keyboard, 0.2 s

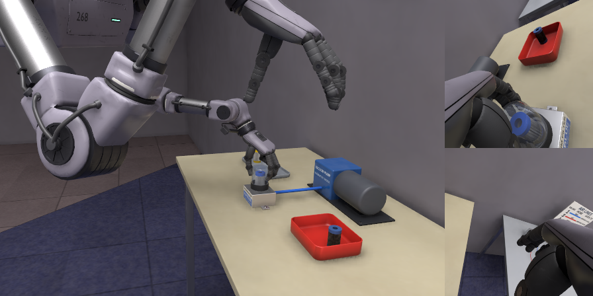R 97 74 516, 0 100 0, 97 0 -26, 96, tips 15 -12 123, 26 105 124, 5 106 125, -16 106 122, -40 102 103. L 124 408 1099, 1 100 1, -85 0 52, 49, tips 14 -15 124, 23 -79 125, 5 -79 125, -12 -41 57, -28 -39 51. Base. Camera 1354, 0 28 96, 100 -1 0

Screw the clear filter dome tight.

L> e22 x14 ring 0 -1 -1 little 0 -1 -1
